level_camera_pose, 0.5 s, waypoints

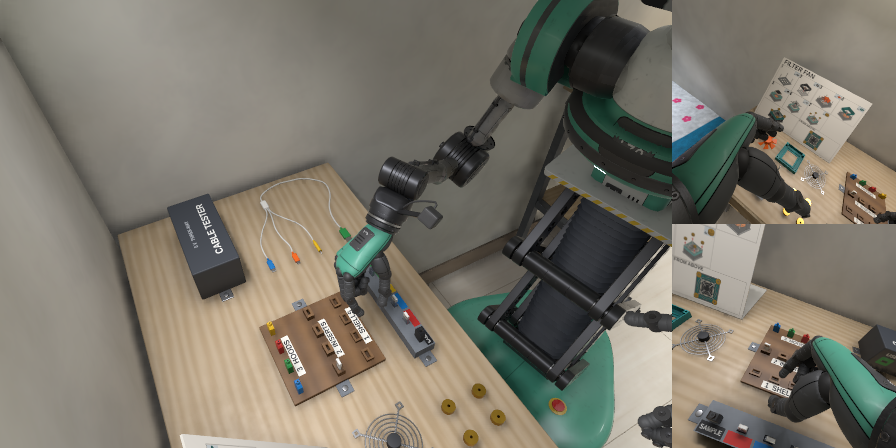R 40 663 437, 16 93 -34, -90 0 -43, 17, tips 15 22 125, 15 65 126, 7 43 75, -10 40 66, -22 39 59. L 307 453 218, -77 60 24, 26 -4 96, 96, tips 15 12 123, 21 -106 124, 4 -106 125, -13 -107 122, -28 -104 102. Base. Camera 737, -2 73 69, 100 2 0
R510666359516593466410500457017t500500500i500500500m500500500r500500500l500500500 L577613304423560524526496596096t500500500i500500500m500500500r500500500l500500500 B500500500

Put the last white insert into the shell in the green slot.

R497670341523581446408500461009t500508500i500498500m499500500r500500501l500500499 L577613305
